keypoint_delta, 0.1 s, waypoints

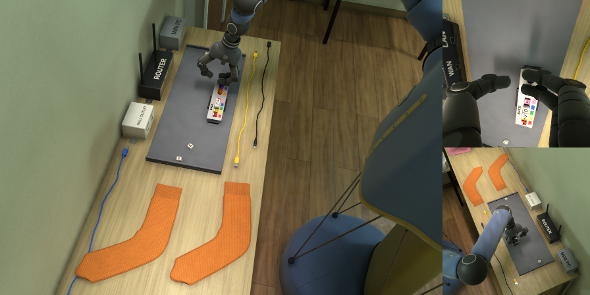R 60 1035 1135, -21 97 8, 96 22 -14, 19, tips 0 -21 159, 15 19 160, -15 20 160. Camera 1098, 6 79 62, 100 -8 0

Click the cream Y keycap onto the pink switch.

R495504560499498503489498501t500500499i500500499m500500500
